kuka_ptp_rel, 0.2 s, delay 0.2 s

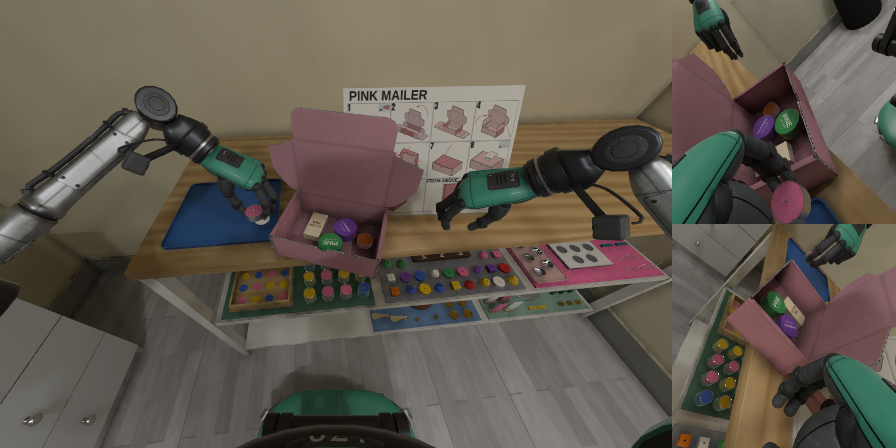R joints 21 58 -1 121 86 -82 -46, 434 -247 107, 20 -5 -98, 25 97 0, 31, tips 15 24 124, 24 70 126, 7 70 126, -10 40 66, -22 39 60. L joints 61 50 -43 97 100 -89 -57, 475 174 102, 1 1 -100, 10 99 1, 30, tips 15 -23 124, 24 -68 125, 6 -68 125, -10 -41 56, -21 -41 51. Torso joints 241. Base. Head 0 41. Camera 139 0 440, 66 0 -75, 0 -100 0

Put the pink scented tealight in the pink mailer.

L: PTP_REL {A1 1.91, A2 -6.52, A3 -2.54, A4 0.33, A5 -2.40, A6 0.21, A7 3.75}
L: GRIP(15.0)
